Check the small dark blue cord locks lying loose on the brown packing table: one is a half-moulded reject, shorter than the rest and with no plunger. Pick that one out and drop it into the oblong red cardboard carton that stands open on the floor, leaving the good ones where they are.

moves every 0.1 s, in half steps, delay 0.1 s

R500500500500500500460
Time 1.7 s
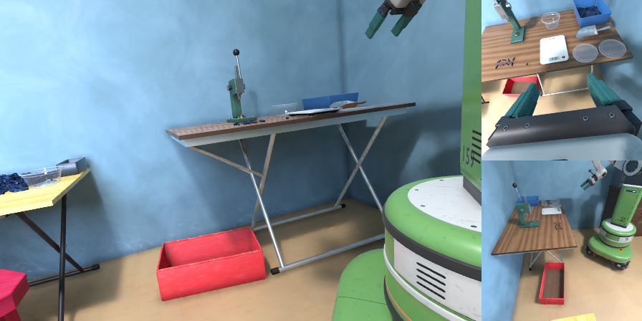C511 R616455479476560576595496532094e574370470

R485514511494504501460
R463538531483508503460
R444556544476512505500e427524557
R440560543476514507500e419534559
R439558541476516505500e416526551
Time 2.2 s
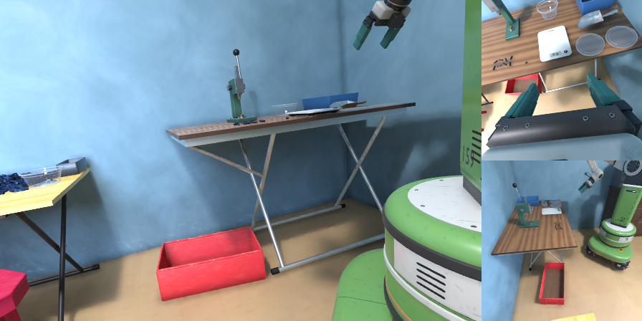C511 R608464486479569570597503526094e566373477

R437556540476520505500e416514540
R437554538479522504500e413508536
R438552536479524502460e410508531
R438550532482526498460e407504526
R443546531485528495464e411502519
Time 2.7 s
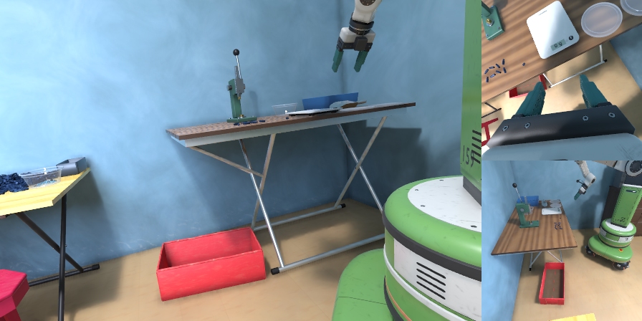C511 R591478496489581558599510505064e543377488

R445542528487528493500e409504514
R450538527487528491500e395520514
R464528519491522492500e408526510
R484512511e450516504
hold
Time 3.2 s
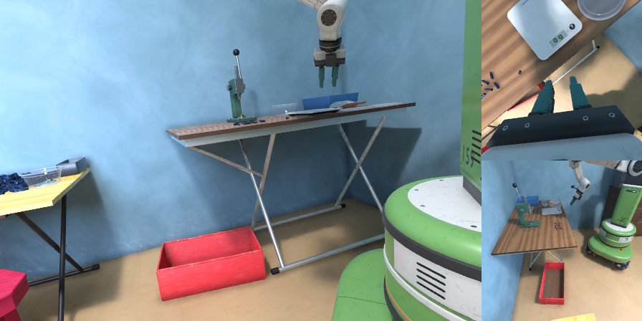C511 R579488503506586550598503482032e518381492

hold
R496502501498502498500
R482514511497512493500
R463526521494522489500
R456530526495528487500
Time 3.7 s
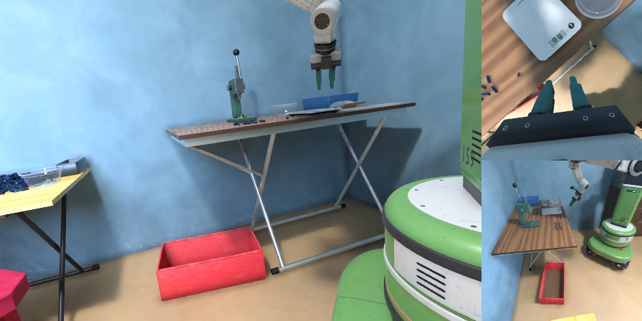C511 R577490504512587548597500476032e513382492

R454530525496528487500
R452530527499528485500
R446532534501526486500
R437538540508524489500
R430540543516518493500
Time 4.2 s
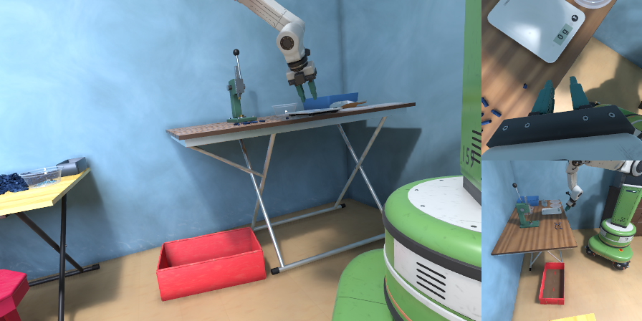C511 R564499512534585541587488453032e492385489

R427538547521510498500
R431536547524502501500
R445528540524496503500
R460520529520494504500
R480508516
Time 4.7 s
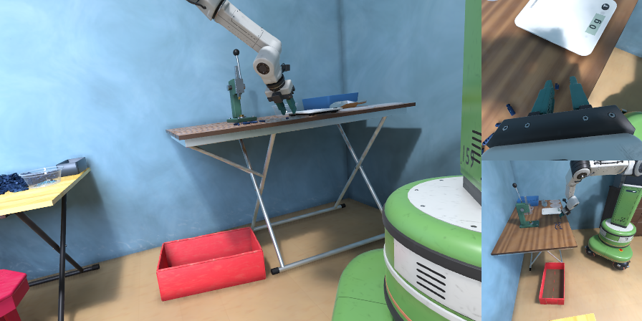C511 R547508524537575555585498447032e474398482

R493502507504498501500
hold
hold
hold
R505508505500508500500
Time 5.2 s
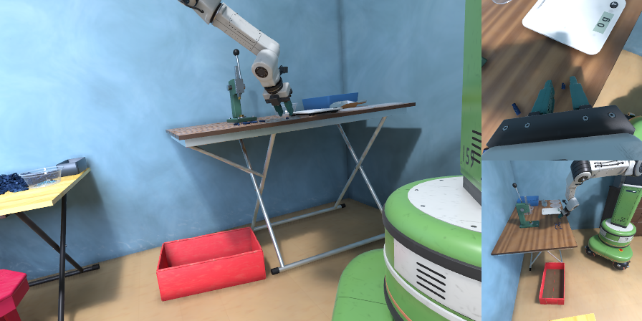C511 R545509525535574558585500448032e471401480

R510516510500514500475
R508516510500514500500
R505512503500512500500
hold
hold
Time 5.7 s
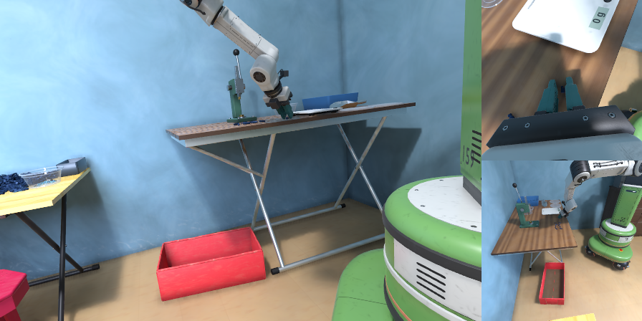C511 R547512527541574554580500439015e473402481

hold
hold
hold
R493478505500498498497
R486454509501496496505
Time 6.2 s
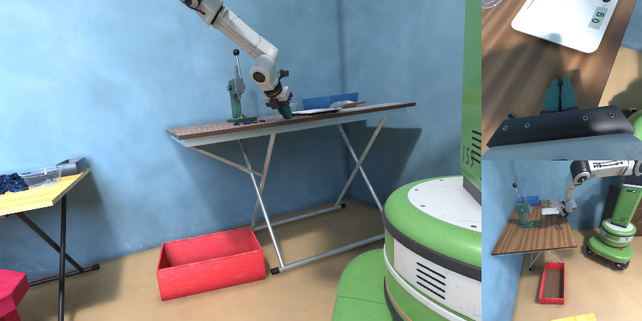C511 R546512527541574554580500439008e473402481

R468430508501492494500
R447418502502488490500
R427424487504486489500
R415440475504486489500
R407456465504484489500
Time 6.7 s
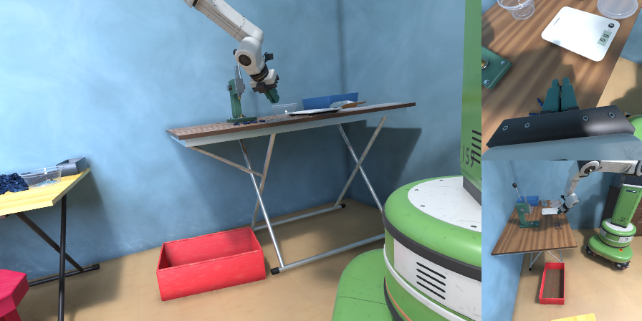C511 R533494526541569559585495447008e461390473

R404468460504484489500
R403478456504486491500
R401488454504486493500
R399494453504486493500
R399500453504486493500
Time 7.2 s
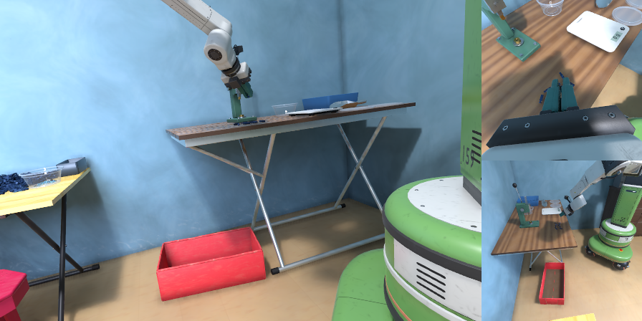C511 R507487515538564567591489460008e439388447

R399504453503484495500
R399508453503484496500
R399510453502486498500
R399514455502486498500
R398516457502486498500
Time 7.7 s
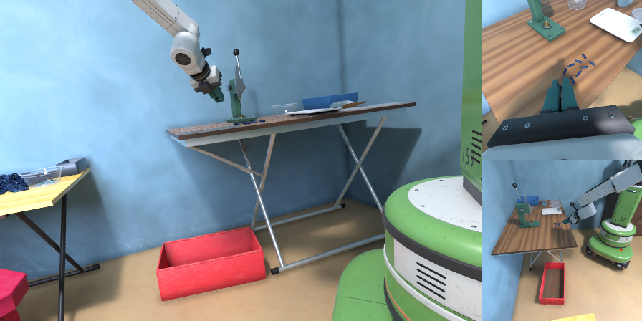C511 R480489503530561574595487472008e427391417

R396520459502486500500
R396522459500486502500
R398524461499486504500
R397526463499486504500
R395528465497486504500
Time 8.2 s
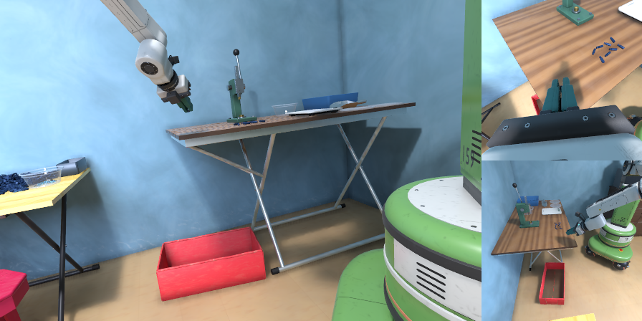C511 R452495492520560577598488484008e426395395

R394530469497486505500
R395532473496486507500
R395534477496486507500
R394536481495486507500
R395540487494484509500
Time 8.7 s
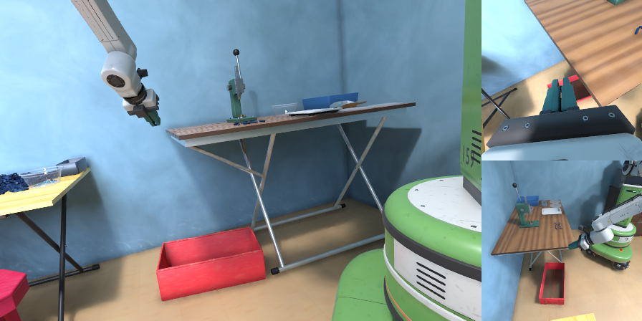C511 R424503485507563577600493497008e427400386

R395542495494484509500
R394542507492486509500
R403540513493488507500
R441524511
R481508504500496502500
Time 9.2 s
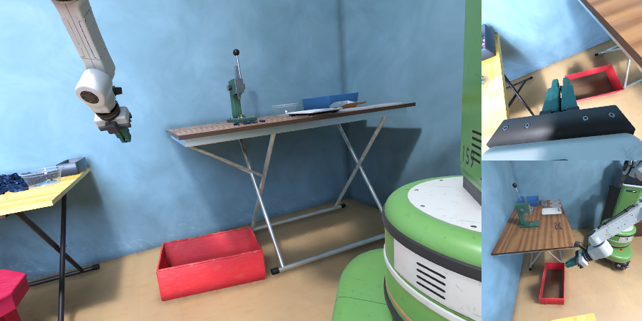C511 R397514485494568573600499509008e426408394

hold
R502500500
hold
R500502500
R502508500e499506506
R502518500e499514506
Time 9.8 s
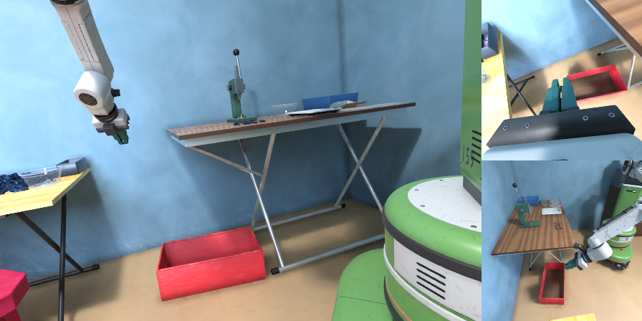C511 R396515485493568573600500510008e427410395

R500526502e500526502
R500534500e500536500
R500546500e500546500
R500554500e502554500
R500548500e502548500
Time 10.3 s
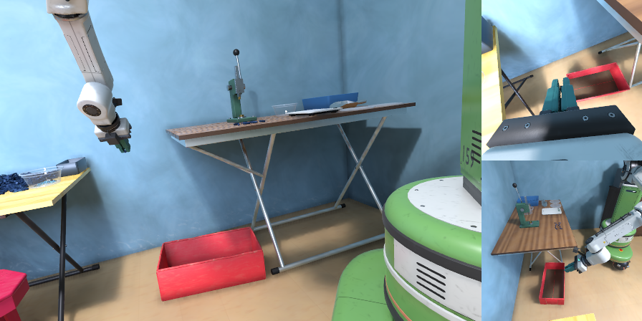C511 R396523485493568573600500510008e427418396

R502538500e500538500
R500536500e498536500
R500542500e500542500
R500542500e500542500
R500542500e500542500
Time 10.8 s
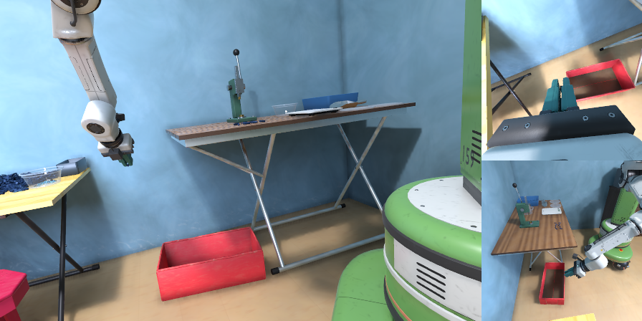C511 R396535485493568573600500510008e427430396

R500542500e500542500
R500540500e500540498
R500538500e500538498
R500536500e500536500
R500536500e500536500
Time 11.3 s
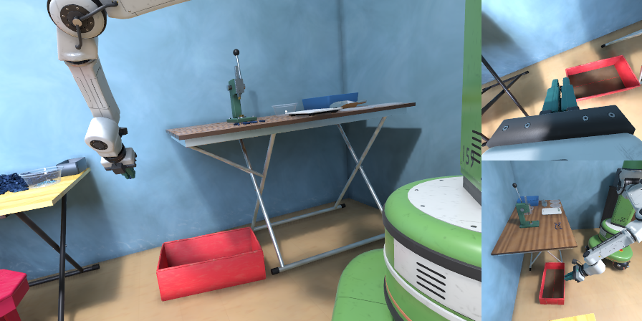C511 R396547485493568573600500510008e427441396

R500536500e500536500
R502536500e500536500
R502534500e500534500
R500534500e500534500
R500534500e500534500
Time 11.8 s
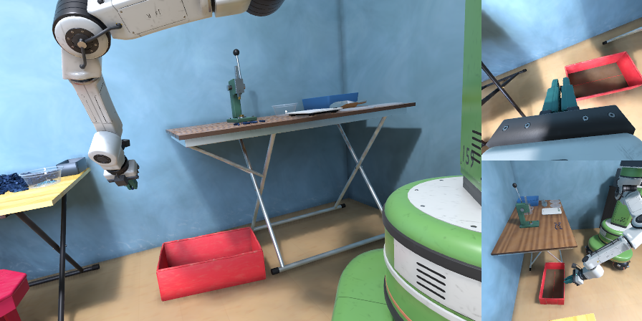C511 R396556485493567573600500510008e427451396

R500536500e500536500
R500536500e500536500
R500536500e500536500
R500536500e500536500
R500536500e500536500
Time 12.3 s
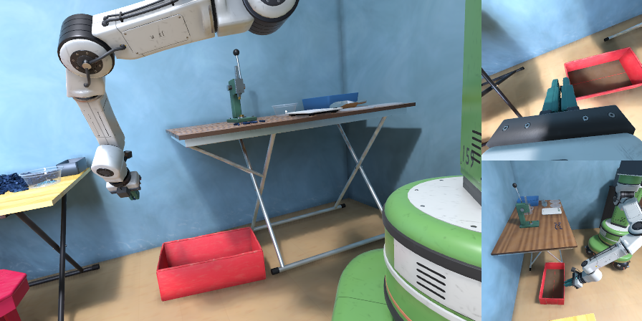C511 R396566485493568573600500510008e427461396

R500532500e498532498
R500522500e498522498
R500512500e499512496
hold
hold
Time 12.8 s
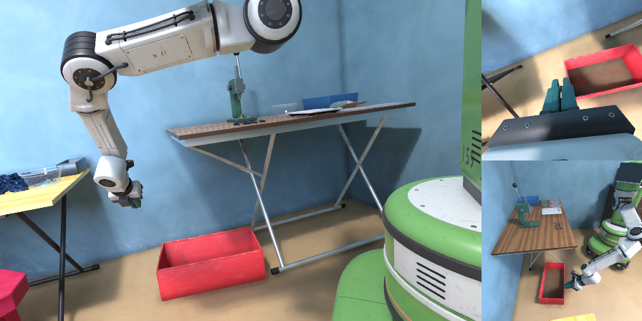C511 R396573485493568573600500510008e426468395

hold
hold
hold
R527532518500498500500
R554566533498496500500
R569582542498496500500
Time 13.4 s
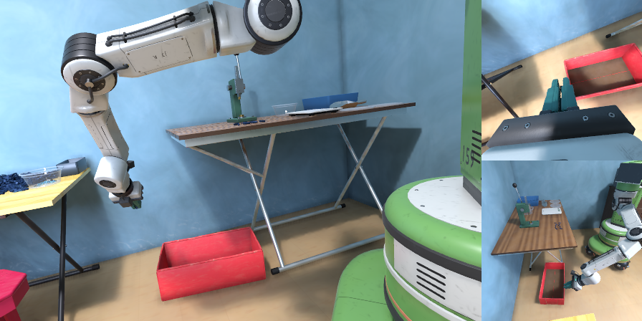C511 R398575487493568573599500510008e427469396

R567578540500496502500
R567576542500496502500
R567576542498494500500
R567576542
R567578542500496500500
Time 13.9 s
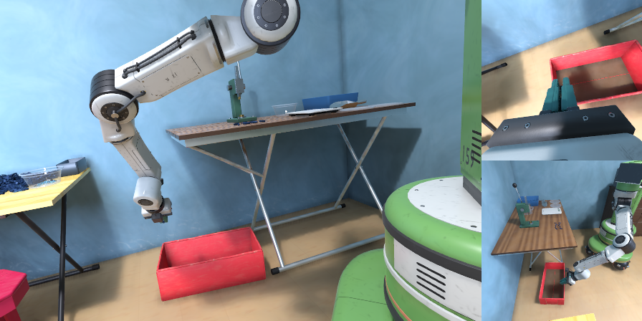C511 R416596498490568572599500514008e431486409

R565578542500496502500
R565578540500494502500
R565578540
R564578539500496500500
R562580539498496500500
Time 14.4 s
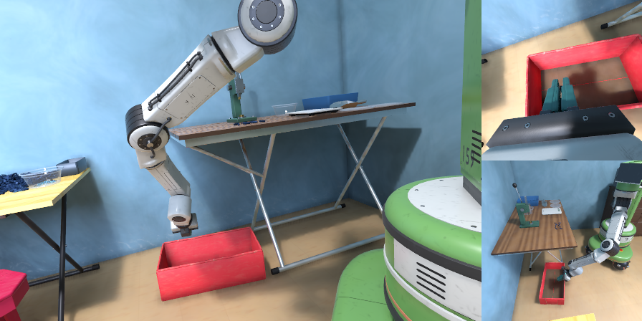C511 R434618509487569572598500518008e442506421

R558578538498494500500
R551568531
R538554522
R520532512500498500500
hold
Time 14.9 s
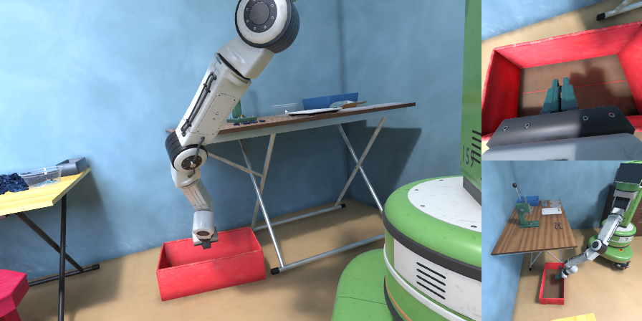C511 R448637518485569570598500521008e462523432

hold
R500498500
hold
R500498500500500500510
hold
hold
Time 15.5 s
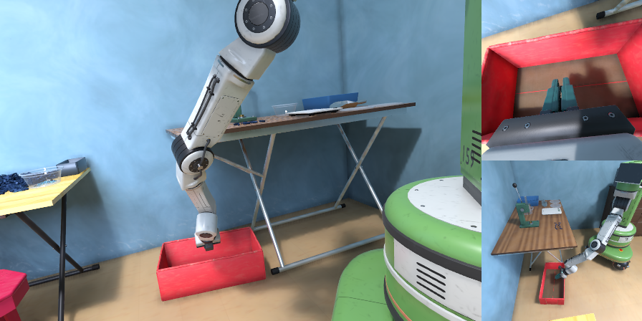C511 R449638518484570570598500522008e464524433

R500500500
hold
hold
R499494494500500500540
R498486479500500500540
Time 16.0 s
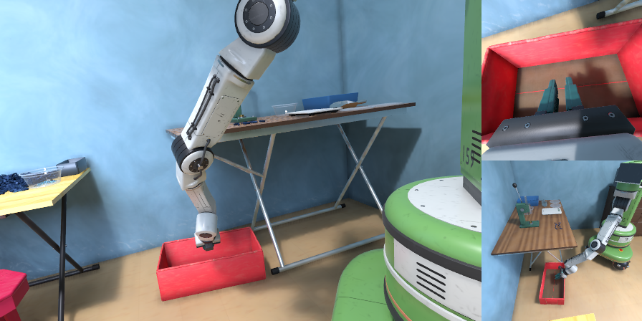C511 R449638518485570570598500522022e464524433

R495478464500500500540
R494470450500500500534
R492462439
R492458429
R493456423e452466413
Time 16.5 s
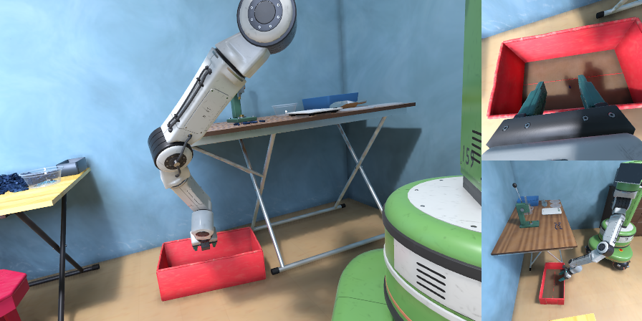C511 R447630506484569570598500522067e452519422

R492452419
R493460435
R497480467
hold
hold
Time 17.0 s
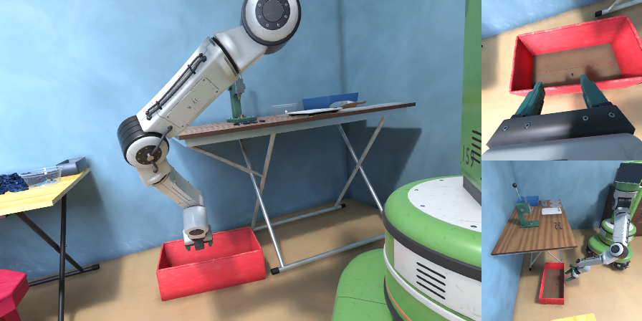C511 R446622491484569570598500522070e443511403

hold
hold
hold
hold
hold
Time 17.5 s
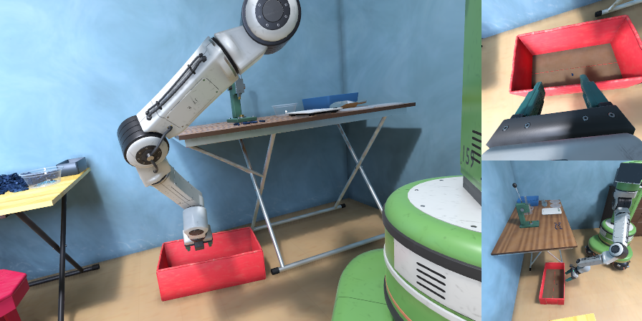C511 R445622491484569570598500522070e443511403

hold
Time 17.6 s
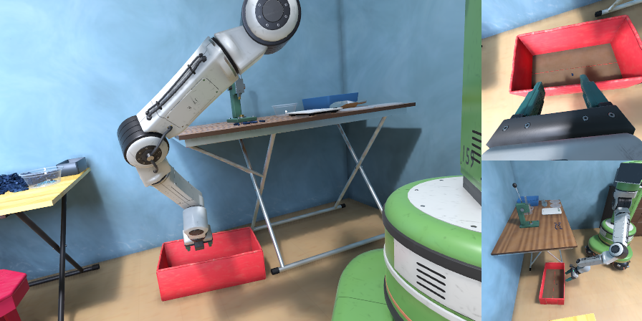C511 R445622491484569570598500522070e443511403

hold
hold
hold
hold
R500498500
done
